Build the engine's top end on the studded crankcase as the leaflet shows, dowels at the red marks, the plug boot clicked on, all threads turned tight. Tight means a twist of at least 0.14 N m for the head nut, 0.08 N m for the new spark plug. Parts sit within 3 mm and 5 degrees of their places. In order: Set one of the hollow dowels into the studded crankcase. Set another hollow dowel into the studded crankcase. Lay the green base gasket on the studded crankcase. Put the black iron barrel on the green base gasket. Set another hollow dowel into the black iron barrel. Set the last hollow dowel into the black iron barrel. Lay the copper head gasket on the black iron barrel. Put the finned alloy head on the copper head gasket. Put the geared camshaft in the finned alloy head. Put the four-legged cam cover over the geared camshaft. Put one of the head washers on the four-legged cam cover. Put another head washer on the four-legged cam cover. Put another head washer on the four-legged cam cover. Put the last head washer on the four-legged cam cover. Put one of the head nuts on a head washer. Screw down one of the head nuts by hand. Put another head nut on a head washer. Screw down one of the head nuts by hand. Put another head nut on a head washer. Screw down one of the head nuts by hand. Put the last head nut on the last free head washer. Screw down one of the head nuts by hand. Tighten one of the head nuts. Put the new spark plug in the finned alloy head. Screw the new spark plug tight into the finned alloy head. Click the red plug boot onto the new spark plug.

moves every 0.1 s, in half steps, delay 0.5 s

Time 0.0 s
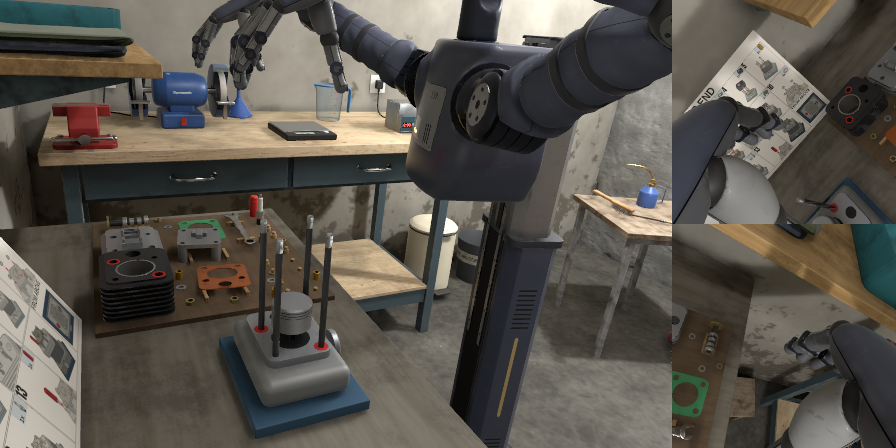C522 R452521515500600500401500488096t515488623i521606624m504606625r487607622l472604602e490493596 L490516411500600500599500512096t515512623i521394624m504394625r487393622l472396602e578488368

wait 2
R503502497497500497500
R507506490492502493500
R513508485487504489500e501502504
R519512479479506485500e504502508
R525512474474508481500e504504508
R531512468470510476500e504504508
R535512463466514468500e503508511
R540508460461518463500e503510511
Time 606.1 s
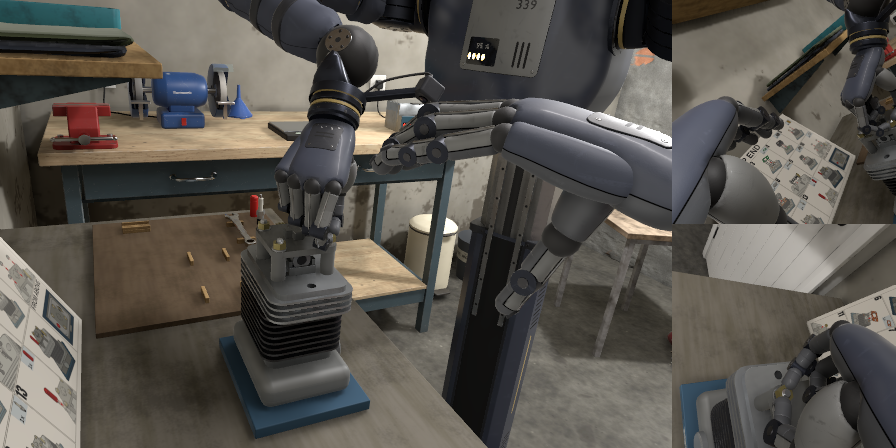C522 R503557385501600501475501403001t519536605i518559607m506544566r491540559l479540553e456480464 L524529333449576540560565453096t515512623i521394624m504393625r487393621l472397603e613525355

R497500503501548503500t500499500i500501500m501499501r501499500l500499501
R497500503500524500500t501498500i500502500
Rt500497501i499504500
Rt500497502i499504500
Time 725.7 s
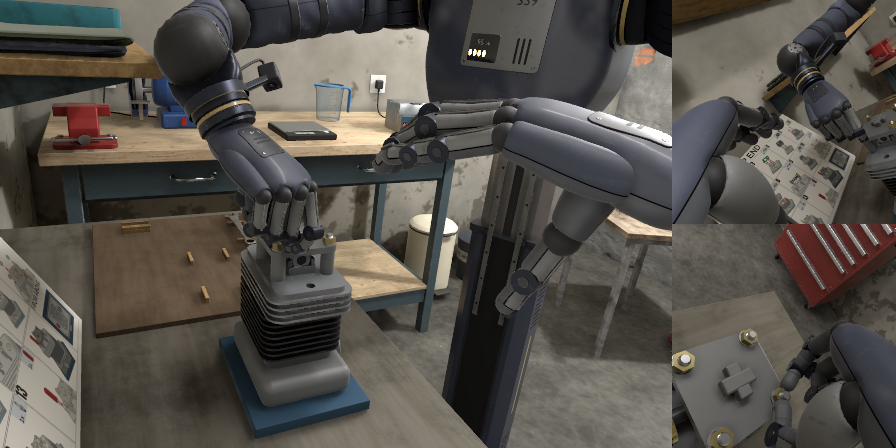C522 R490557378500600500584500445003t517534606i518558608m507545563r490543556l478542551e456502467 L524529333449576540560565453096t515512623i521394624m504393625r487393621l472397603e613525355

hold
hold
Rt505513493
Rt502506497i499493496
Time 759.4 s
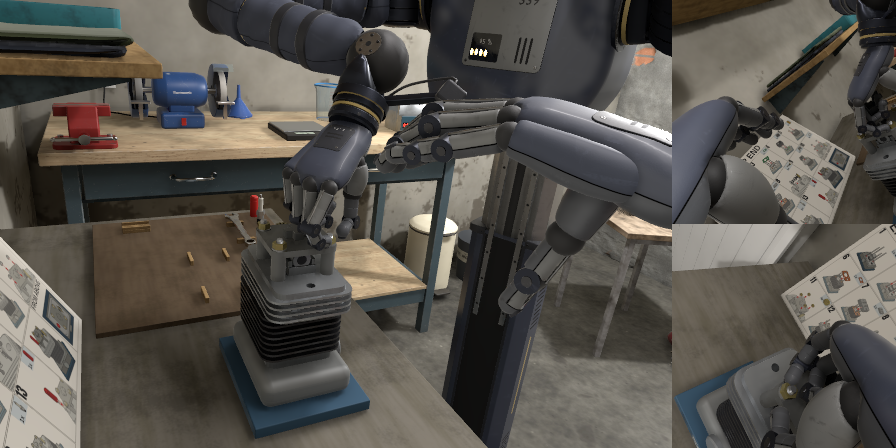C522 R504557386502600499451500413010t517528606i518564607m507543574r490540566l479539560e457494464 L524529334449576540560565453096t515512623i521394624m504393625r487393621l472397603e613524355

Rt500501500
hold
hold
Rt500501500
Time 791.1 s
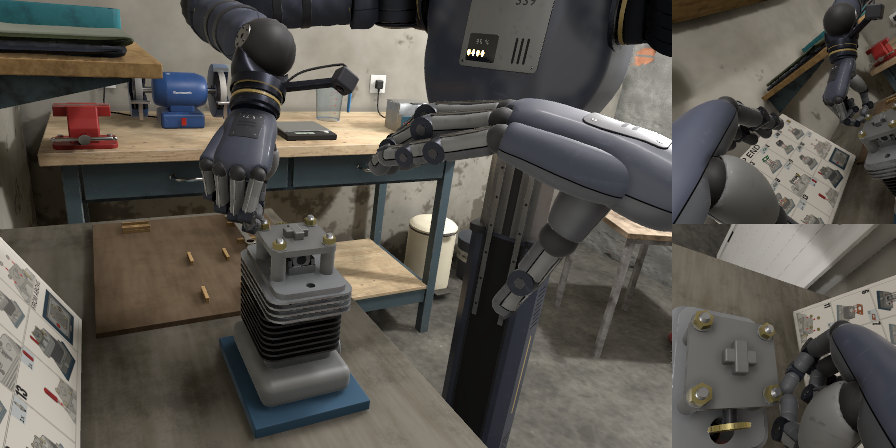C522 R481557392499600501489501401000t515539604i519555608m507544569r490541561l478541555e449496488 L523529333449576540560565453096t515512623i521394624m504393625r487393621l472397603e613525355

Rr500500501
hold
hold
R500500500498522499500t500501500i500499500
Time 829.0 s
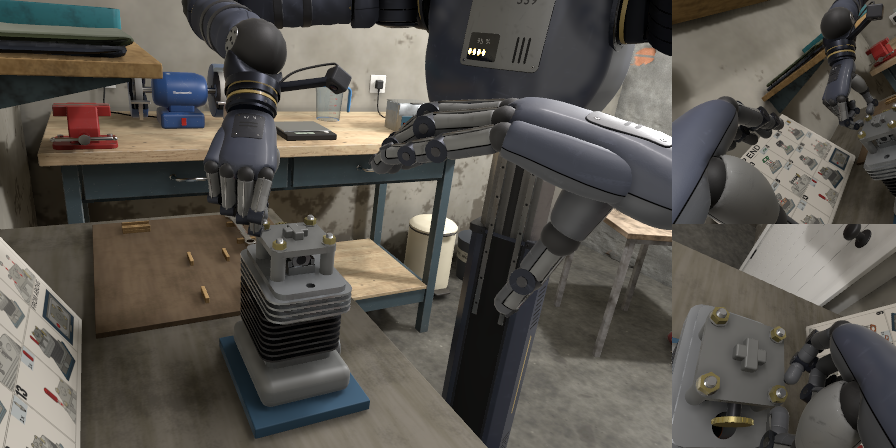C522 R483557392500600500504500400011t518528606i518566608m506544572r490540562l478540557e449496489 L523529334449576540560565453096t515512623i521394624m504393625r487393621l472397603e613524355

R504502501502468501500
R504502501501454498500
R504500501501448498500
R503498499500460500500t499505500i500495500
R503498497498480499500
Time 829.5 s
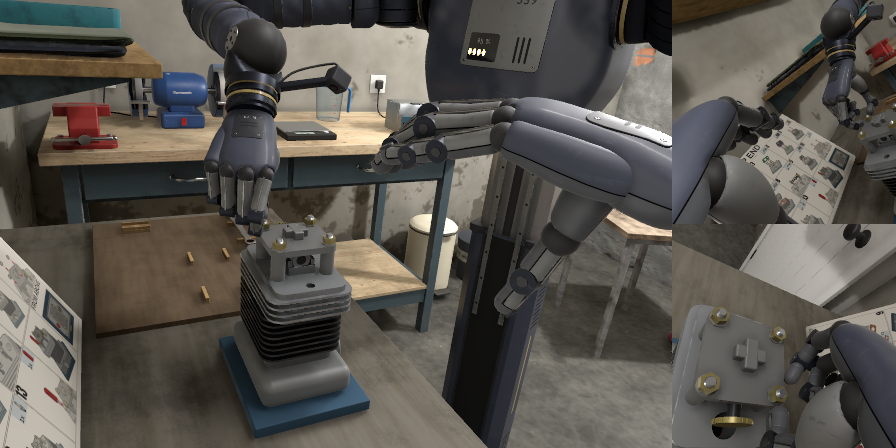C522 R483557392500600500505500400011t518528606i518566608m506544574r490540565l479539560e449496489 L524529334449576540560565453096t515512623i521394624m504393625r487393621l472397603e613524355

Rt500504500i501495500
Rt500502500i500495500
R499500502i500495500
Rt500502500i500496500
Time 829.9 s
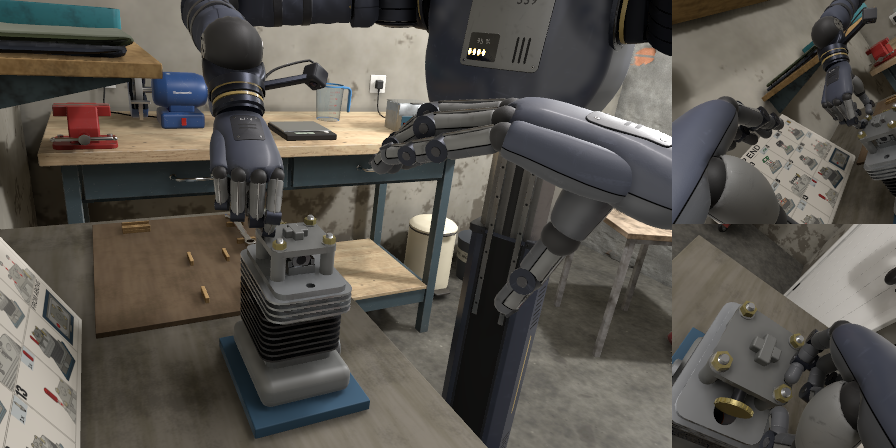C522 R483557392500600501537501407011t518528606i518566608m506544574r490540566l479539560e448494488 L523529334449576540560565453096t515512623i521394624m504393625r487393621l472397603e613524355

Rt501501498i501496498
Rt501509494i502490493m500500497r500500497l500501498
Rt502516490i503484489l501500497
Rt502517490i504482488m500500497r500500497l501500497
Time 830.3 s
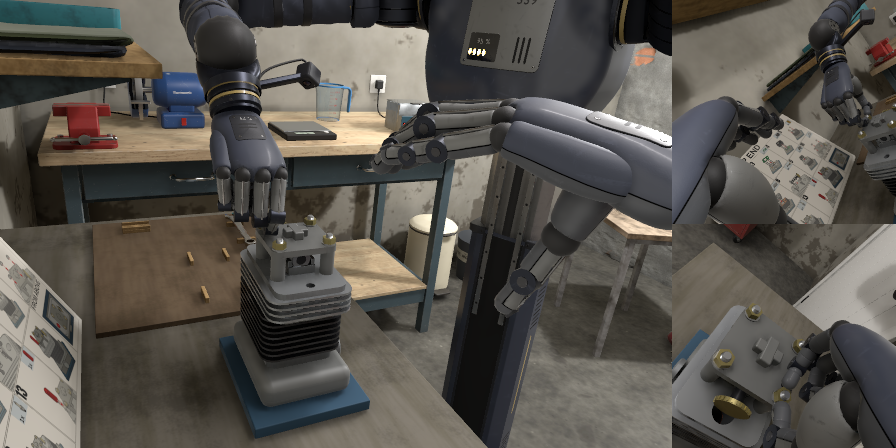C522 R484557392500600500542500409003t517533607i518559608m506544574r490540566l479539560e449495488 L524529334449576540560565453096t515512623i521394624m504393625r487393621l472397603e613524355

R499500502500506500500t502519489i504481487m500500497r500500497l501501498
R499500502500518500500m500500497l501500498
R497500501499526502500t502518490m500500497r500500497l500500498e499490504
R495500503499528502500i504481488m500500497l500500498
R494500500500520500500t503517490m500500497r499500497l500500498
R494502500500510500500t503516491i503482489m500500497l500501498
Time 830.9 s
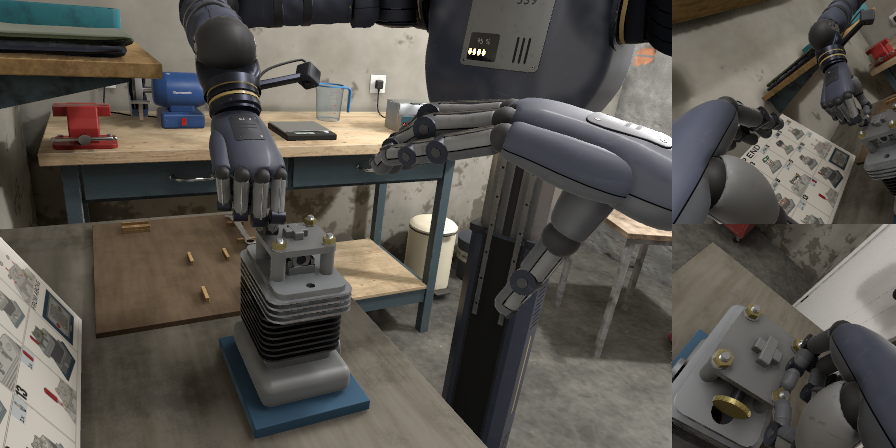C522 R484557392500600500542500409001t518534605i519558608m506544572r490540563l479539557e449495488 L524529333449576540560565453096t515512623i521394624m504393625r487393621l472397603e613524355

Rt503515491i504483489m500500497r500501498l500501498
Rt503514492i503484490m500501498
Rm500501498r500501499l500501499
R495502503502506501500t502513493i503486491r499501499l500501499
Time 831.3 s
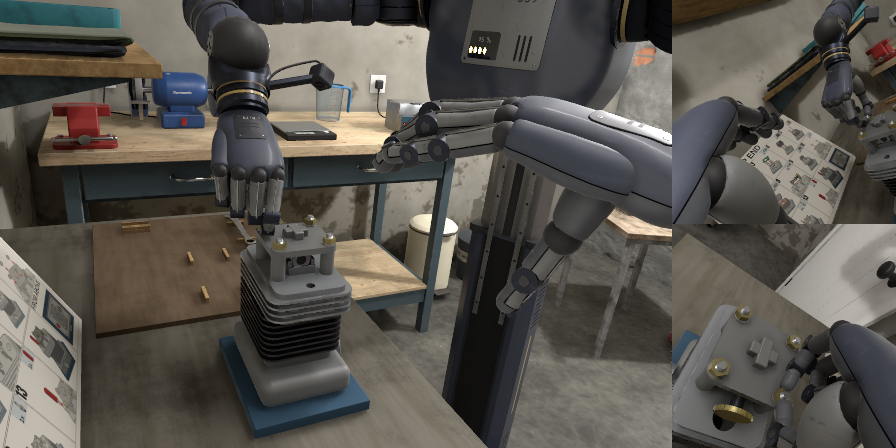C522 R484557392500600500526500404001t517535606i519558608m506544567r491540560l479540554e448493488 L524529333449576540560565453096t515512623i521394624m504393625r487393621l472397603e613524355

R495502503502516501500
R495502503500516500500r500501499
Rr500502499
hold
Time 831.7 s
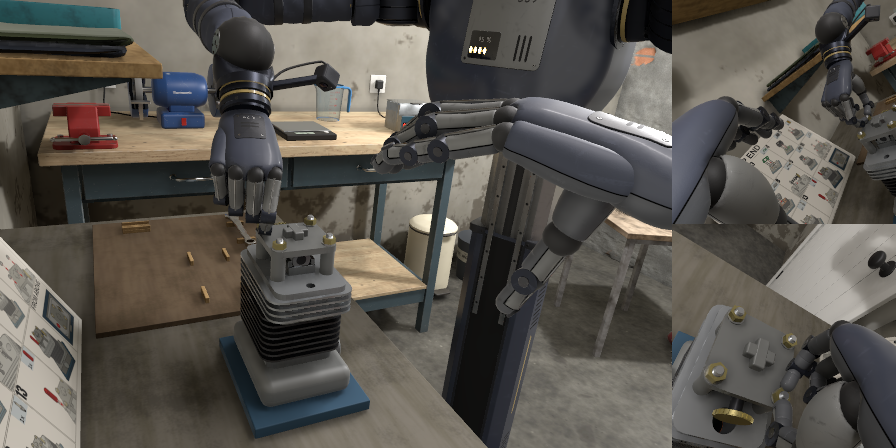C522 R484557392500600500522500402001t517535606i519558608m506544564r490541557l479541552e448494489 L524529334449576540560565453096t515512623i521394624m504393625r487393621l472397603e613524355

hold
Rt502512494
R495502503500508500500
R495502503500518500500
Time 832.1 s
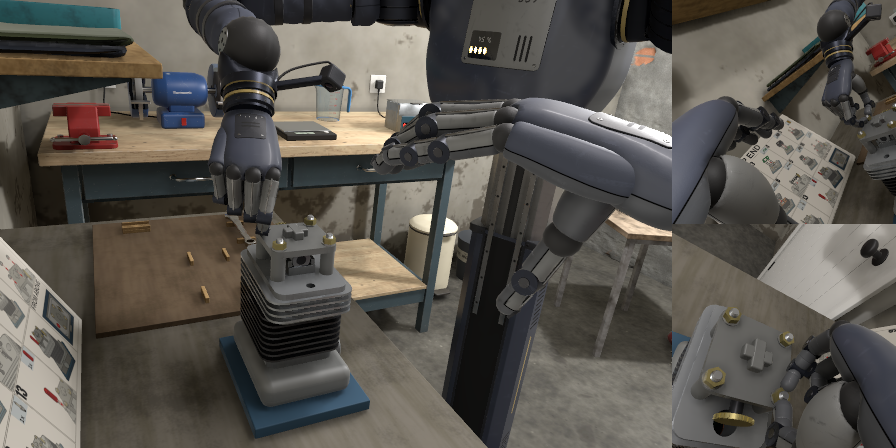C522 R484557392500600500515500401002t517534606i518558608m506545563r490542557l478542551e449494489 L524529333449576540560565453096t515512623i521394624m504393625r487393621l472397603e613524355

R495502503500520500500
R495502503
hold
hold
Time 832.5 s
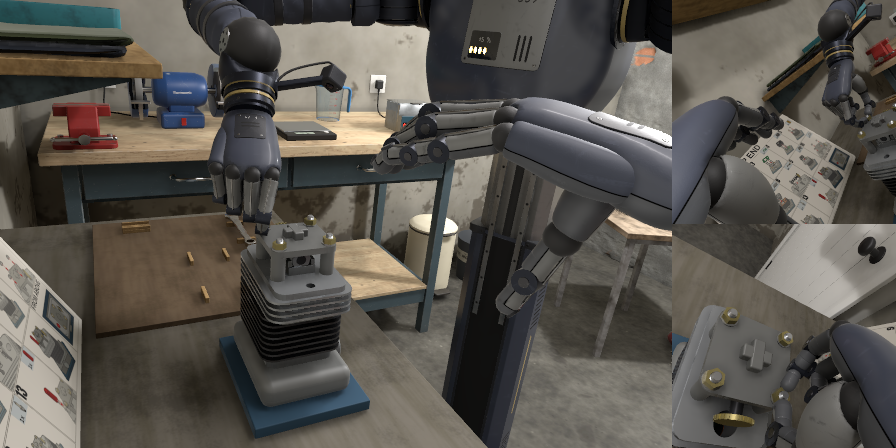C522 R483557392500600500513500401002t517534606i518558608m506545563r490543556l478542551e448494489 L524529333449576540560565453096t515512623i521394624m504393625r487393621l472397603e613524355

Rt501506497i501493496
Rt499500500i500499500
Rt500498500i500501500
Rt500497500i500503500
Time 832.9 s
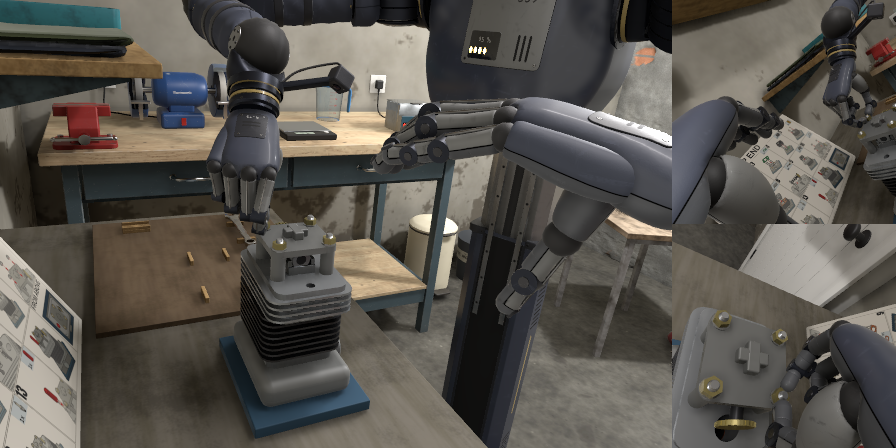C522 R483557392500600500503500400002t517534606i518558608m506545563r490543556l478542551e449495489 L524529333449576540560565453096t515512623i521394624m504393625r487393621l472397603e613524355

Rt500495502i499504500
Rt500495500i499507499m500499503r500499502l500499501
Rt500497500m500499507r500500504l500500503
Rm500499508r500499504l500499503
Ri500501500m500500506r500497504l501498506
Ri500499500m500500505r500497504
Ri500499500r500499504l500500503
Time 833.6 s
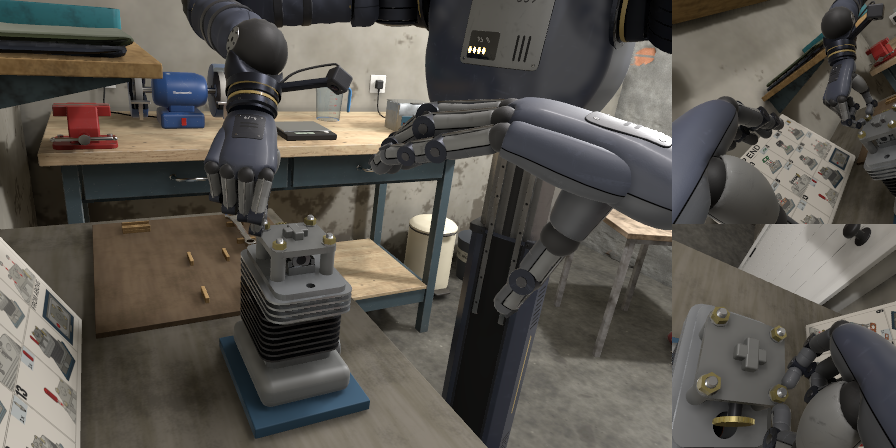C522 R483557392500600500503500400008t517530607i518561608m506545563r490543556l478542551e449495489 L523529334449576540560565453096t515512623i521394624m504393625r487393621l472397603e613524355

Rr500501503l500500502
Rr500500502
Rr500500502
hold
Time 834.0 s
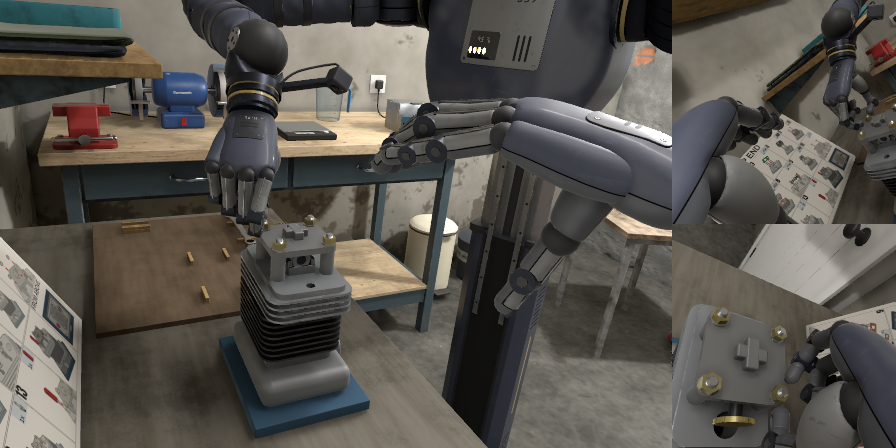C522 R483557392500600500503500400012t517528607i517566608m506544571r490541561l478540556e449495489 L524529334449576540560565453096t515512623i521394624m504393625r487393621l472397603e613524355

R500500500500494500500
R502500501500482500500e499488496
R502500501500472500500
R504498499500470500500
R504498499500476500500
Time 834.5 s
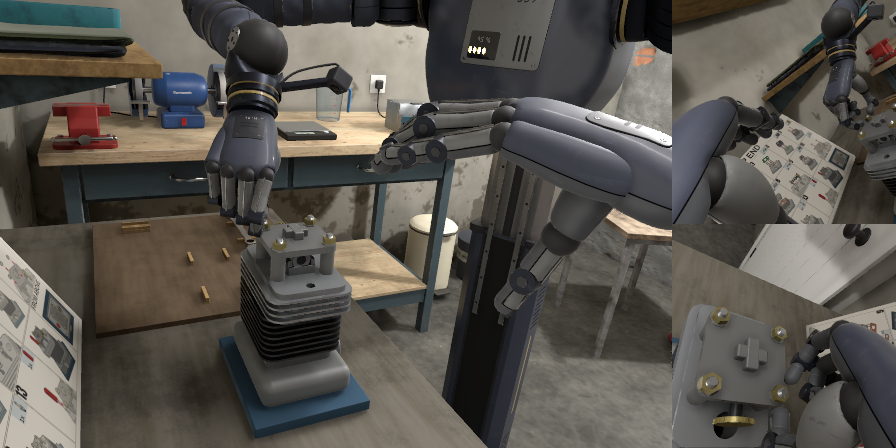C522 R483557392500600500503500400012t517528607i517566608m506543574r490540565l478539559e449495489 L524529334449576540560565453096t515512623i521394624m504393625r487393621l472397603e613524355

hold
hold
hold
Rt501505500i501495500
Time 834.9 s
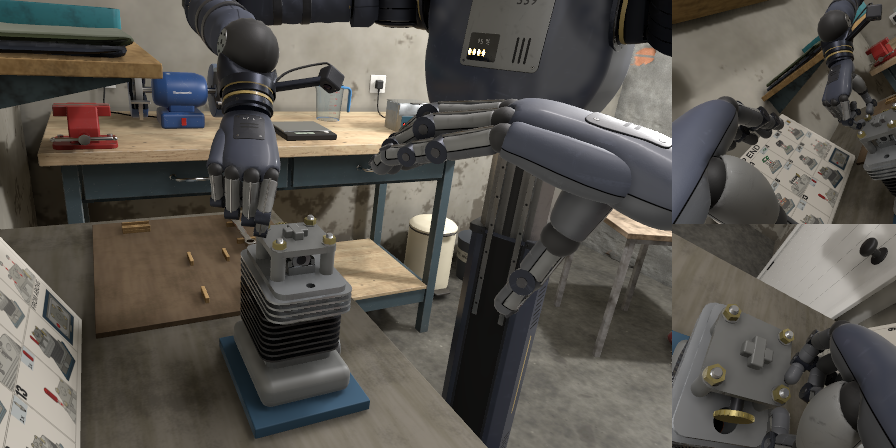C522 R483557392500600500518500402012t517528607i517566608m506543574r490540566l478539559e448493489 L524529334449576540560565453096t515512623i521394624m504393625r487393621l472397603e613524355

hold
Rt500504500i500495500
Rt500502500i500495500
Ri501495500
Rt500502500i500499500
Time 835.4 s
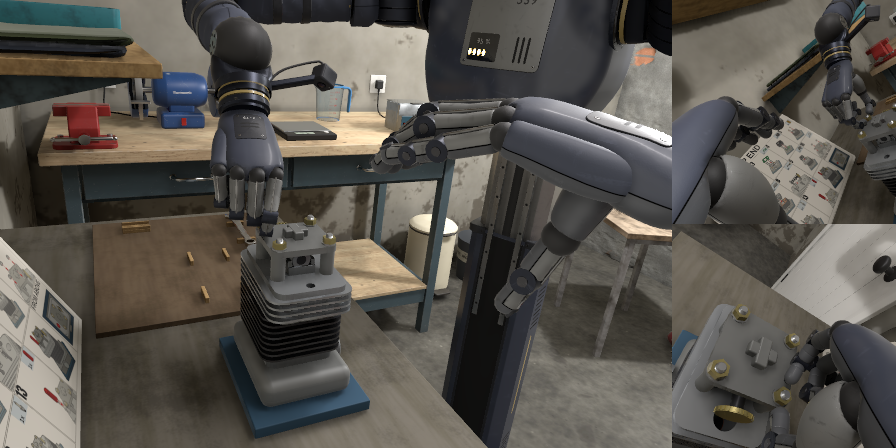C522 R484557392500600500525500403011t517528607i517566608m506543574r490540566l478539559e448493488 L524529334449576540560565453096t515512623i521394624m504393625r487393621l472397603e613524355

hold
Rt501506496i501493496m500500499r500500499l501500499
Rt502513492i503485491m500500497r500500497l501500497
Rt502518488i504480487
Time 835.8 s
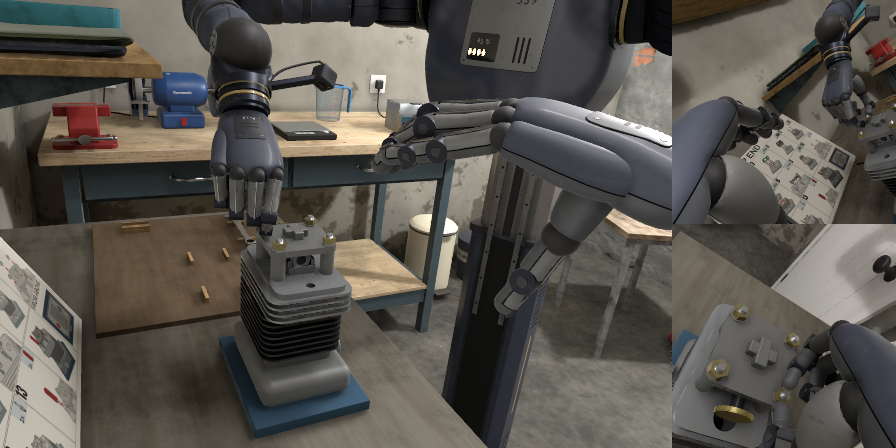C522 R484557392500600500525500403003t518533607i518559608m506543574r490540566l478539559e448493488 L524529334449576540560565453096t515512623i521394624m504393625r487393621l472397603e613524355

R499500502500506500500m500500497r500500497
R497500501500518500500t502519489i504480487m500500497r500500497l500500498
R495500503500526500500t502518489m500500497l501500498
R493502502500530500500t502517490i503481488m500500497r500500497l501501498
R491502501500524500500t503516490i504482488m500500497l500501498
R491502501500512500500t502515491i503484489m500500497r500501497l500500498
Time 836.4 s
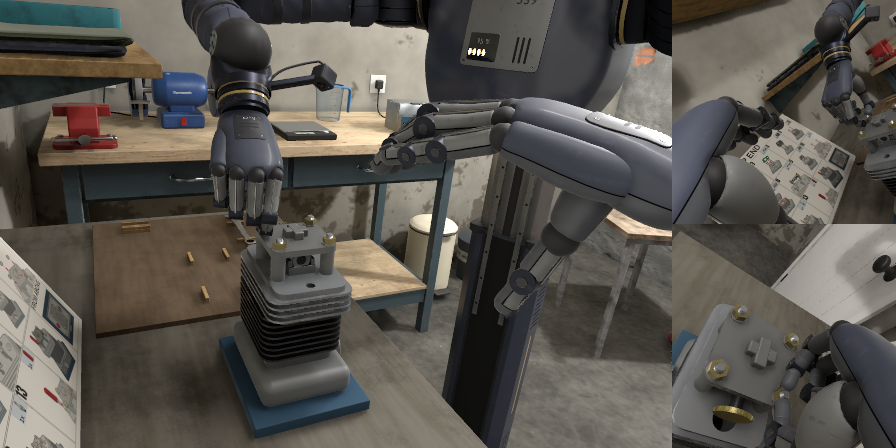C522 R484557392500600500525500403001t518535606i519558608m506543571r490540563l479539557e448493488 L523529333449576540560565453096t515512623i521394624m504393625r487393621l472397603e613524355

Rt502514492i503484490m500500497l500500498
Rt502513492i503485490r500501498l500501498
Ri503486491m500501498
R493502502502508501500t502512493r499501499
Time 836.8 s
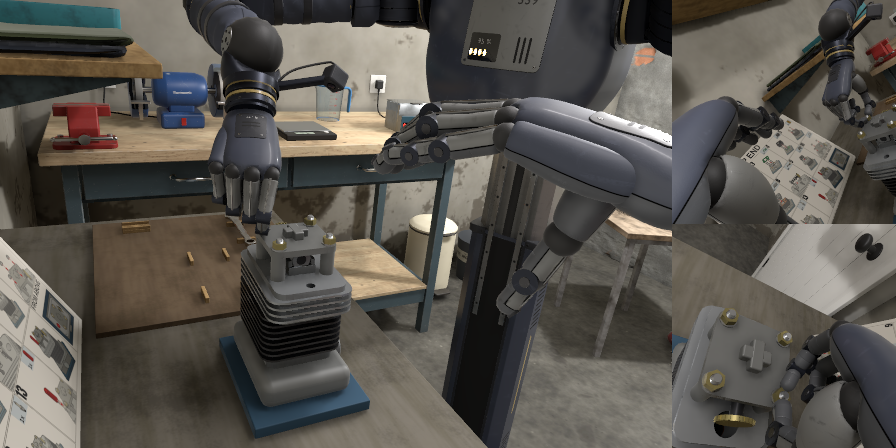C522 R484557392500600500512500401001t517535606i518558609m506544568r490540561l479539555e448494489 L524529333449576540560565453096t515512623i521394624m504393625r487393621l472397603e613524355

R491502503502518501500m500501499l500501499
R491502503500520500500
Rr500501499
hold
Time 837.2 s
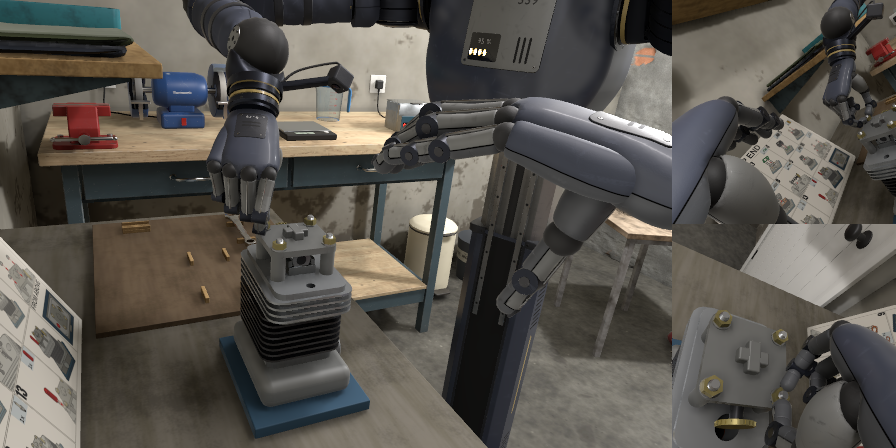C522 R483557392500600500504500400001t518535607i518558608m506544564r490541557l479540552e448494489 L524529334449576540560565453096t515512623i521394624m504393625r487393621l472397603e613524355

hold
R494502505500512500500e501498496
R494502505500522500500
R494502505500518500500
